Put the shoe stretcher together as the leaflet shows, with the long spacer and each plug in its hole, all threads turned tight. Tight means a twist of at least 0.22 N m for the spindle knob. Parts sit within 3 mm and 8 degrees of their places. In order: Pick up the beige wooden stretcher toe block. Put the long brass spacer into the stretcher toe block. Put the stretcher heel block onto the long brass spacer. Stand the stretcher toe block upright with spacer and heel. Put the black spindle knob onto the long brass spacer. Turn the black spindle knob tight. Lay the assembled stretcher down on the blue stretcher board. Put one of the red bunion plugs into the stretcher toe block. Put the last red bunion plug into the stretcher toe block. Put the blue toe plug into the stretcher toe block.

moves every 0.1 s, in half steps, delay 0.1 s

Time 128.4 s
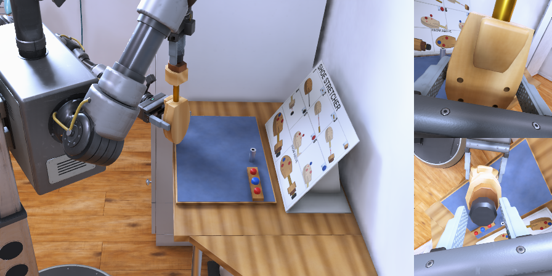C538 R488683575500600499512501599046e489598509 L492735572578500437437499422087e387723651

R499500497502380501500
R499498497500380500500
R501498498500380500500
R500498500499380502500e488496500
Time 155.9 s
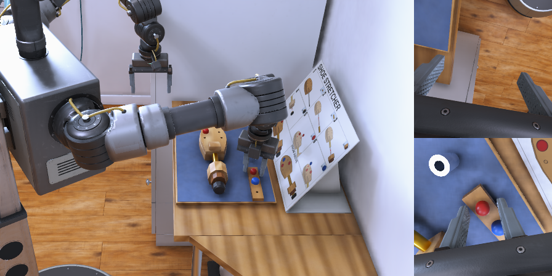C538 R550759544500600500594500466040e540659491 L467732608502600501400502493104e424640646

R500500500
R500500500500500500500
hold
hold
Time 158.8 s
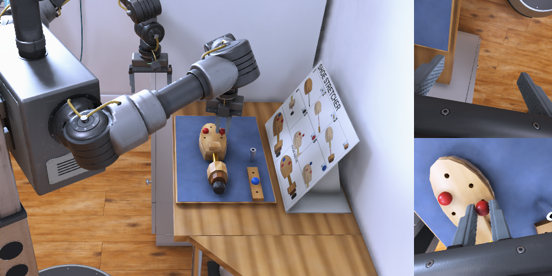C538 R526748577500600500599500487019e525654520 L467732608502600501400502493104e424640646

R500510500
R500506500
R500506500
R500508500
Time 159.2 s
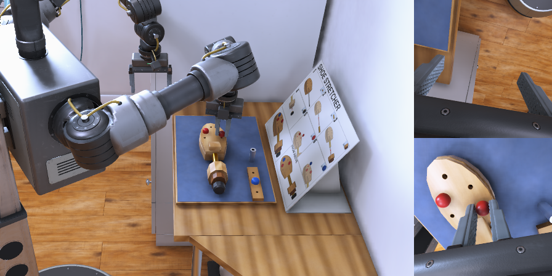C538 R526750577500600500599500487019e525655521 L467732608502600501400502493104e424640646

R500508500
R500506500
hold
hold
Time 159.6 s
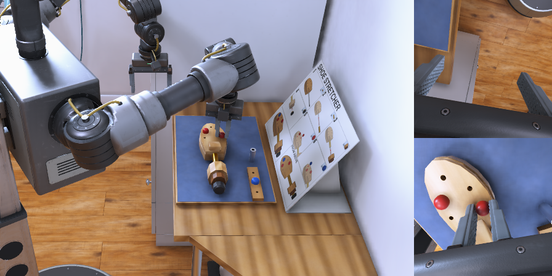C538 R526751577500600500599500487019e525656521 L467732608502600501400502493104e424640646

hold
R500502500
R500506500
R500508500
R500508500
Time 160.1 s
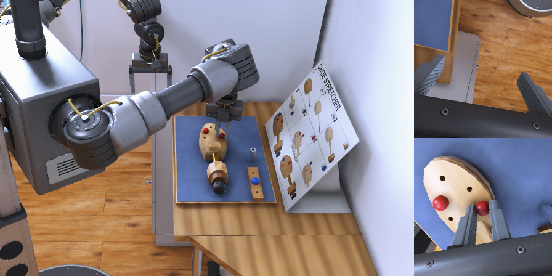C538 R526752577500600500599500487019e525657521 L467732608502600501400502493104e424640646

hold
R498502499
hold
hold
hold
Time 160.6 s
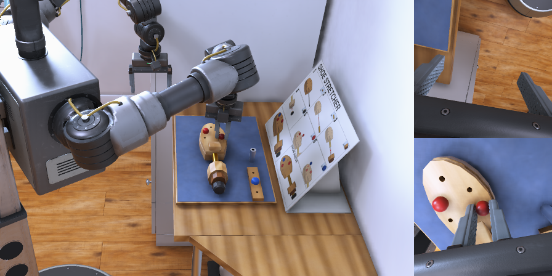C538 R526752577500600500599500487019e525657521 L467732608502600501400502493104e424640646

R500502500500500500512
hold
hold
hold
R501488498
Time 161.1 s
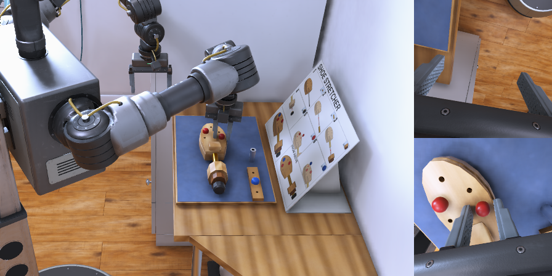C538 R526753577500600500599500487031e525657521 L467732608502600501400502493104e424640646

R500464496
R510446478500504500500e506458478
R528444449500510500500e522452448
R546460418500514500513
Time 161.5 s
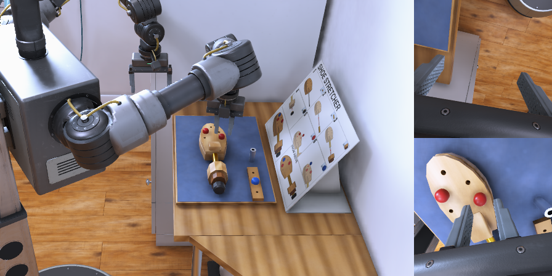C538 R527745575500600500599500485031e526653519 L467732608502600501400502493104e424640646

R555486403500514500500
R559508396500514500500
R558522397499514502500
R556528401497514501500e532512414
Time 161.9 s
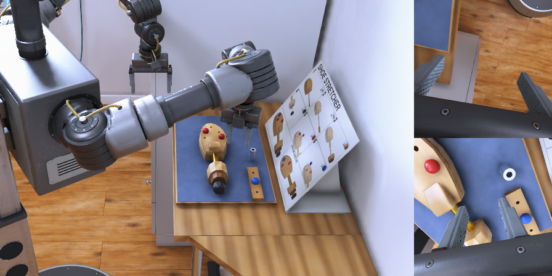C538 R538743555500600501597500475044e534649501 L467732608502600501400502493104e424640646

R554530404498512499500e526510418
R545526415500510500500e519510428
R536520435500508500500
R521514461500506500500
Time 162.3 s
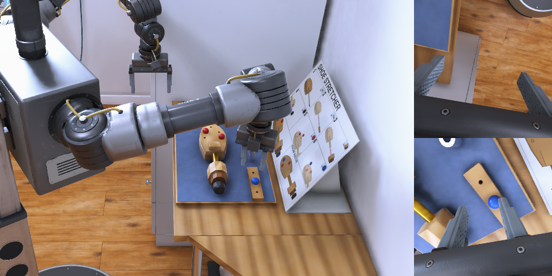C538 R549749536500600500594500467044e541652482 L467732608502600501400502493104e424640646

R510506483
hold
hold
hold
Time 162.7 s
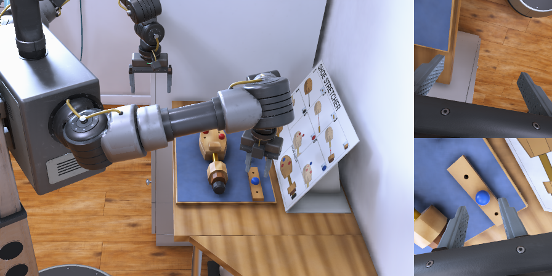C538 R551750534500600500594500466044e541653480 L467732608502600501400502493104e424640646

R500520500
R499540502
R497548501
R499536502
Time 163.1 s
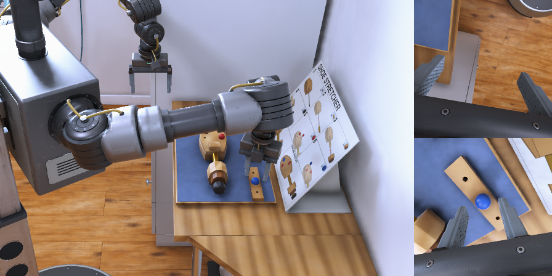C538 R550755534500600500594500466044e542655481 L467732608502600501400502493104e424640646

R500520500
hold
hold
R500500500500500500460
R500500500500500500460
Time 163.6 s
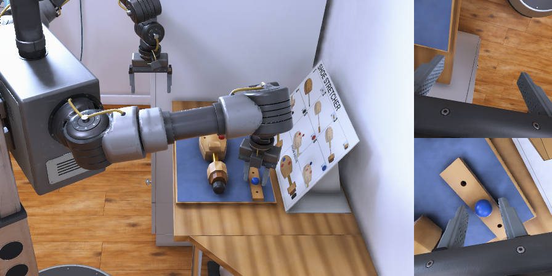C538 R550759534500600500594500466044e542659481 L467732608502600501400502493104e424640646

R500500500500500500460
R500498500500500500467
hold
hold
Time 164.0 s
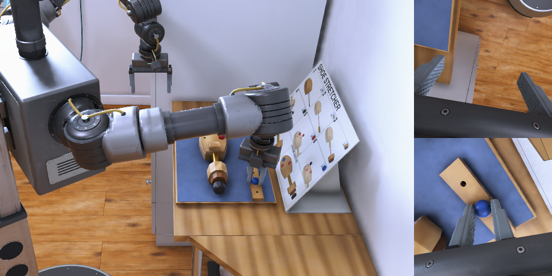C538 R550759534500600500594500465023e542659481 L467732608502600501400502493104e424640646

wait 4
R496480502
R494460510
R479456536500496500500
R461466563500494500500e483476560
